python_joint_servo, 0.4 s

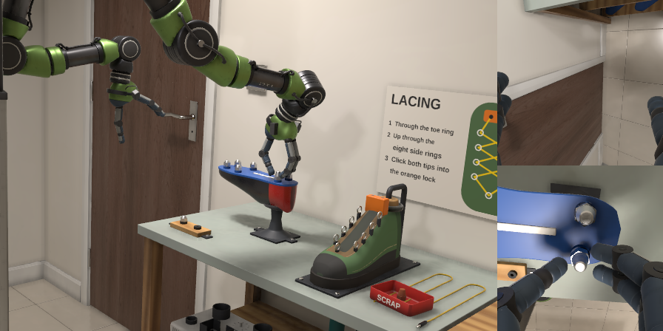R joints -2 32 48 35 -99 63, 613 -146 970, 0 -1 -100, 48 -88 1, 23, tips 0 -21 145, 12 19 146, -12 19 146. L joints 9 -24 126 0 -110 0, 363 263 1036, 53 8 -85, -84 -13 -53, 126, tips 0 75 145, 12 -74 147, -12 -74 147. Torso joints 845. Base. Camera -214 -1496 1287, 47 86 -19, 88 -47 6
right.servo_j([-0.027, 0.565, 0.836, 0.609, -1.724, 1.094])
right.gripper.move(0.023)
right.move_thumb(0.000, -0.021, 0.145)
right.move_index(0.012, 0.019, 0.146)
right.move_middle(-0.012, 0.019, 0.146)
left.servo_j([0.152, -0.419, 2.201, 0.002, -1.918, -0.001])
left.gripper.move(0.126)
left.move_thumb(0.000, 0.075, 0.145)
left.move_index(0.012, -0.074, 0.147)
left.move_middle(-0.012, -0.074, 0.147)
torso.move(0.845)
base.move(0.000, 0.000, 0.000)

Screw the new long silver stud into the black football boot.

right.servo_j([-0.041, 0.613, 0.753, 0.548, -1.788, 0.937])
right.move_index(0.012, 0.019, 0.147)
left.servo_j([0.152, -0.420, 2.202, 0.002, -1.918, -0.001])
